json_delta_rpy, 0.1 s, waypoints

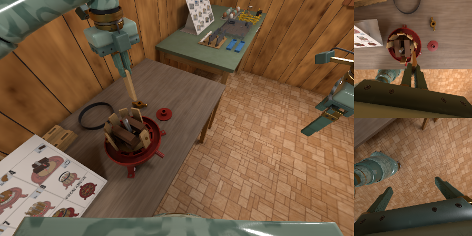R 365 -371 323, 1 1 -100, 70 -71 0, 110. L 488 160 379, -1 1 -100, 73 -69 -1, 9. Base. Camera 126 1 630, 61 1 -80, 1 -100 0

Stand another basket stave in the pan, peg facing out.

{"right": {"position": {"x": -0.2, "y": 0.2, "z": 0.3}, "rotation": {"roll": 0.0, "pitch": 0.0, "yaw": 0.2}}, "left": {"position": {"x": 1.2, "y": -21.8, "z": -70.9}, "rotation": {"roll": -0.3, "pitch": -0.2, "yaw": -1.2}, "grip": 0.00}, "base": {"forward": 0.1, "left": -0.1, "turn_left": 0.0}}
